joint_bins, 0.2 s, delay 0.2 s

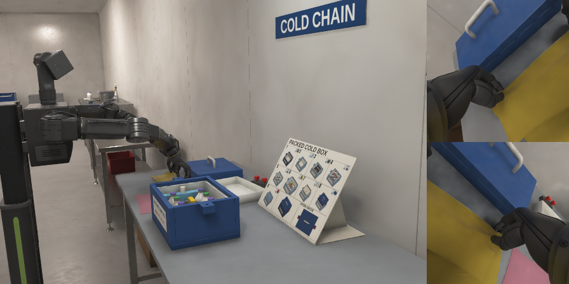R joints 85 1 -113 59 73 -57 70, 610 37 26, -20 0 -98, 98 -1 -20, 2, tips 14 34 103, 18 49 105, 3 50 105, -10 46 102, -23 47 92. L joints 90 39 -117 79 74 -45 51, 612 228 26, -20 0 -98, -98 2 20, 0, tips 13 -36 102, 18 -48 105, 3 -47 104, -11 -45 103, -24 -46 92. Torso joints 721. Base. Camera 120 -1801 563, 33 92 -18, 94 -35 -4

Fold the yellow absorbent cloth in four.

128 128 128 128 128 128 128 0 128 128 128 128 128 128 128 128 128 128 128 128 128 128 128 128 127 128 127 128 128 128 0 128 128 128 128 128 128 128 128 128 128 128 128 128 128 128 128 128 128 128
